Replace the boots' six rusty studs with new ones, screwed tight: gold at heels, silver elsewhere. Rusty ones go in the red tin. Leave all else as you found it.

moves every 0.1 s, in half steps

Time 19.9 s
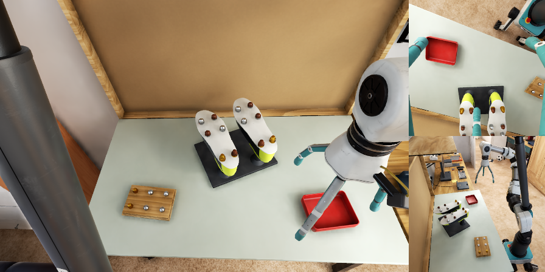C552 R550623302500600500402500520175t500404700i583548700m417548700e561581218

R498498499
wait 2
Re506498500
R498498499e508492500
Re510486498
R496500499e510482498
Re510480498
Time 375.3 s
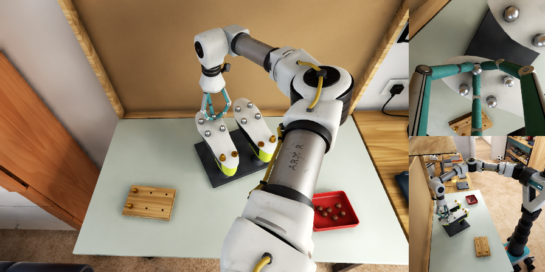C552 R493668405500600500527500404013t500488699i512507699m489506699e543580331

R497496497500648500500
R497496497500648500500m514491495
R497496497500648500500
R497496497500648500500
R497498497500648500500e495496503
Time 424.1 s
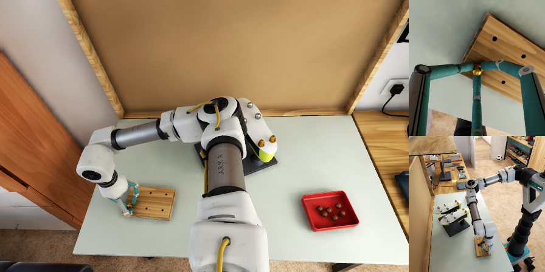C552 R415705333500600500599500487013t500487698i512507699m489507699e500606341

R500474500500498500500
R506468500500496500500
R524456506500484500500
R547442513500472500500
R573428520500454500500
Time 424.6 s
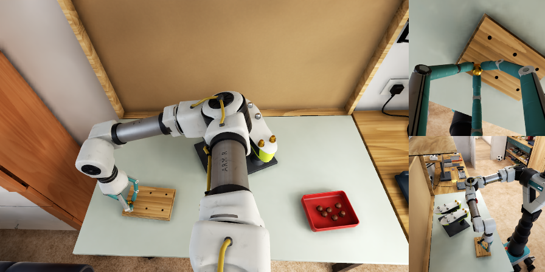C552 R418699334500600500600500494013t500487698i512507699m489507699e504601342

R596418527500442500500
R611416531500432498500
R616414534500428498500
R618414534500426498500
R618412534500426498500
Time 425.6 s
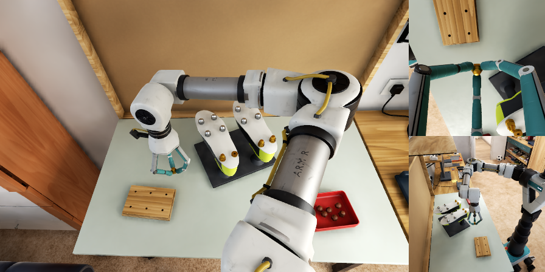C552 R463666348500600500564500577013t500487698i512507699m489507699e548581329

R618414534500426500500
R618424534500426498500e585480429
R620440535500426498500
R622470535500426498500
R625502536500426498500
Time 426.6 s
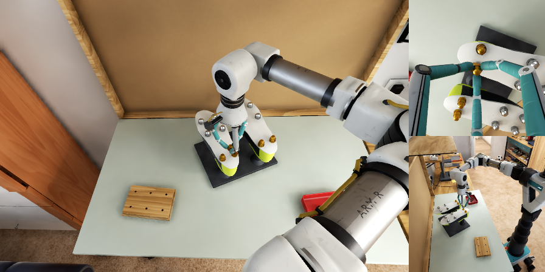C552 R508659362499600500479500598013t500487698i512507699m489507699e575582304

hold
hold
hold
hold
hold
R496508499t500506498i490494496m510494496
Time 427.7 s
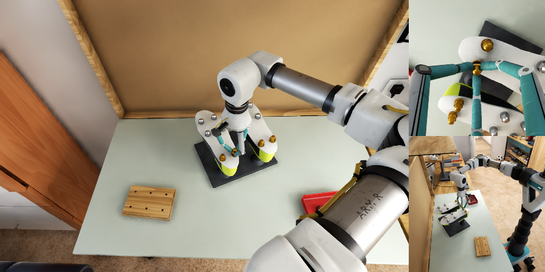C552 R510666363500600500473500596013t500487698i511507699m489506699e575584304

R498510499500544502500i488492495e500498500
R500504498500586500500
R497498497500620500500
R497498497500636500500
R497498497500642500500
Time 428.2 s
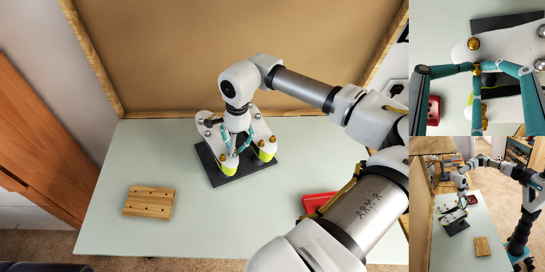C552 R510667363500600500535500594013t500487698i511506699m489506699e575584304

R497498497500644500500e501502498
R497498497500644500500
R498498499500644500500
R498500499500644500500e500498500
R498500499500644500500
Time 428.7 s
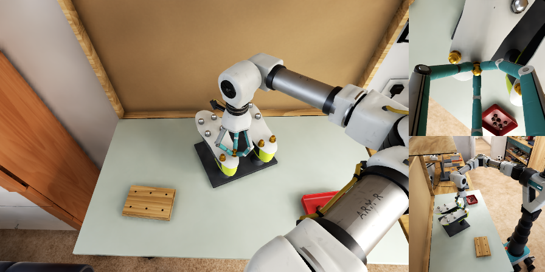C552 R510667363500600500597500524013t500487698i511506699m489507699e575584304

R498498499500644500500i487494495
R498498499500644500500
R498498499500646500500
R497500497500646500500e500498500
R497500497500646500500
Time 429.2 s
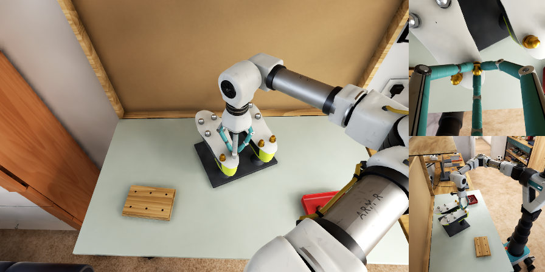C552 R510667363500600500575500433013t500487698i511506699m489507699e575584303

R497498497500644500500
R498498499500644500500
R498498499500644500500
R498500499500644498500
R498500499500644500500t500508498i486493495m512491495e500498500
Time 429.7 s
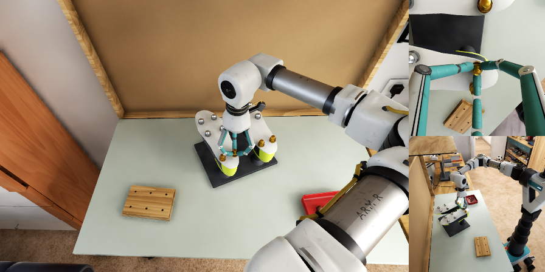C552 R510667363500600500487500401013t500487698i512506699m489507699e575584303

R498500499500644500500
R498498499500646500500
R498500499500646500500
R498500499500646500500
R498500499500644500500e500500500
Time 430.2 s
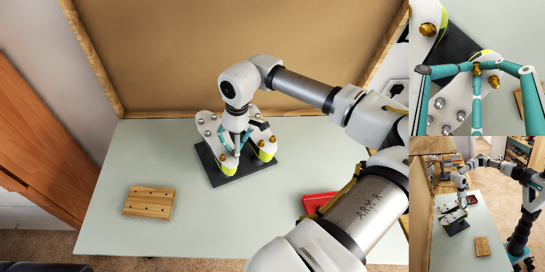C552 R510667363500600500411500455013t500487699i512506699m490506699e575584304

R500500498500644500500
R500500498500644500500
R499500496500638500500
R499500496500602500500
R497500497500560500500
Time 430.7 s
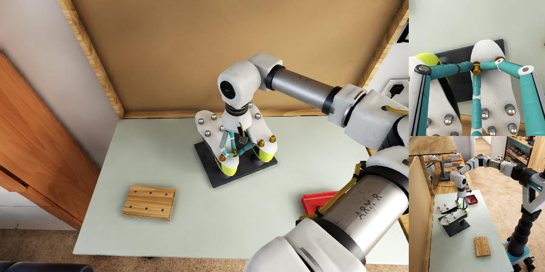C552 R510667363500600500408500539013t500487699i511506699m489506699e575584304

hold
Rt500510497i487495495m512492495
hold
hold
R500500498500496500500t500507498i490496497m509494497
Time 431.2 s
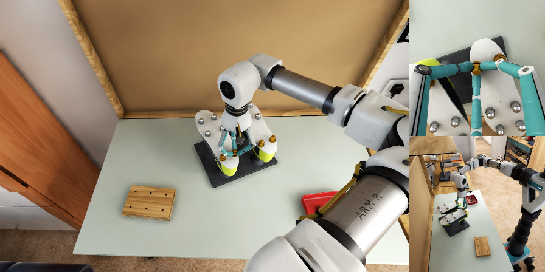C552 R510667363500600500411500546013t500487699i511506698m489506699e575584304

R500500498500490500500t500502499i497498499m503498499
R500500498500476500500t500499500i501500500m499500500
R500500498500458500500t500499500i501501500m499501500
R500500498500424500500t500498500i502501500m499501500e501498498
R497498497500390500500t500498500i502501500m498501500
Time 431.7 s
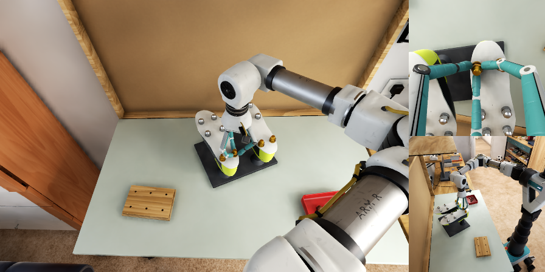C552 R510668363500600500402500521018t500484699i513508699m487507699e575584304

R497496497500366500500t500497500m498501500
R497498497500354500500
R500498498500350500500t500499500e500498500
R500498498500350500500i501501500m499501500
R498496499502350500500i502501500m499502500
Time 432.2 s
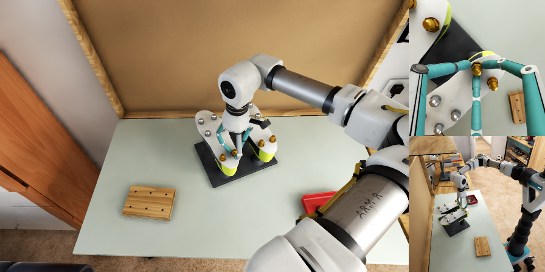C552 R510668363500600500428500431022t500482699i515508699m485508699e575583304

R497498497502348500500t500499500m499502500
R497498497502348500500
R499498496500348500500e500498500
R500498498500348500500m499500500
R498496499500348500500
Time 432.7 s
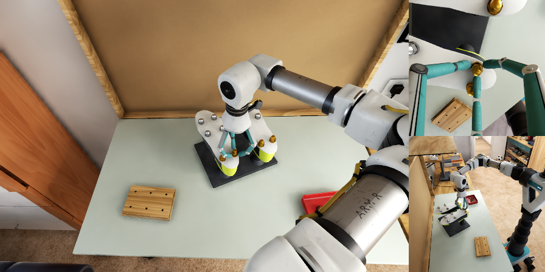C552 R510668363500600500521500402025t500481699i516509699m484509699e575583304

R498496499500348500500
R497496497500350500500
R499498496500350500500e505500495
R499498496500350500500
R500498498500348500500
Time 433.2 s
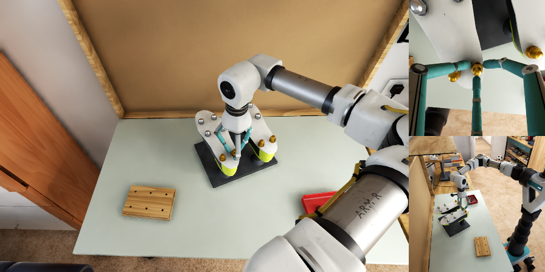C552 R510668363500600500594500467025t500481699i516509699m483509699e575584304

R498498499500348500500
R498498499500348500500e505500495
R497498497500348500500
R499498496500348500500
R499498496500348500500
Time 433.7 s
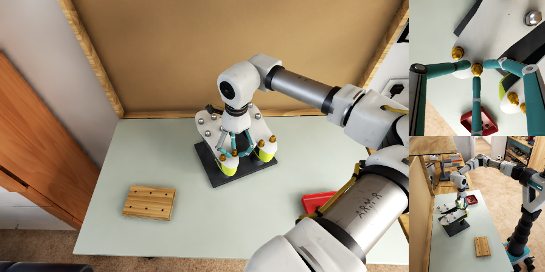C552 R510668363500600500577500563025t500481699i516509699m483509699e575584304

R500498498500348500500e505500495
R498496499500354500500t500502500i499500500m502499500
R498496499500378500500t500504500i497498500m504498500
R498498499500410500500
R500498498500442500500t500504500i497498500m504498500
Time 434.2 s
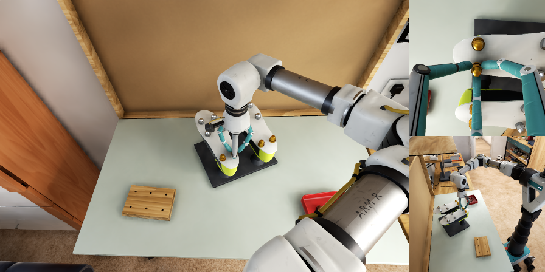C552 R510668363500600500504500600018t500485699i514507699m487507699e575584304

R500498498500468500500t500504500i497498500m504498500
R497498497500492500500i497499500
R497498497500514500500t500499500i496498500m500501500
R498498499500556500500t500503499i496498499m505497498
R498498499500594500500t500507498i492495497m511494496e503494497
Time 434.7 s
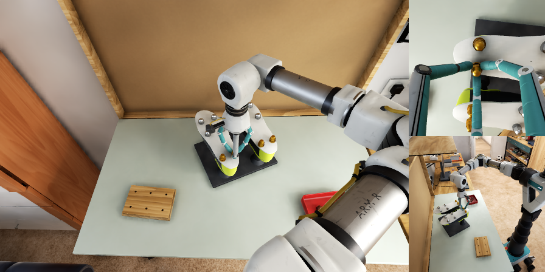C552 R510668363500600500510500599015t500486699i512506699m488507699e575584304

R500498498500626500500i491495496
R497496497500640500500t500507498m509494497
R497496497500646500500i491497497
R497498497500646500500
R497498497502646500500
